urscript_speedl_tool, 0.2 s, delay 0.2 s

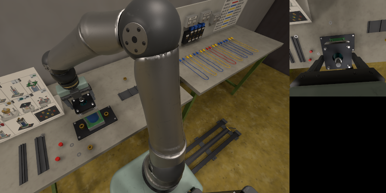R -290 477 350, 0 100 1, 84 0 54, 90. Base. Camera 678, 0 78 63, 100 0 0

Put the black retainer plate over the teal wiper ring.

speedl(in_tool([0.000, 0.001, 0.016, 0.00, 0.00, 0.00]), a=5)
rq_move(71)
set_base([0.000, 0.000, 0.00])
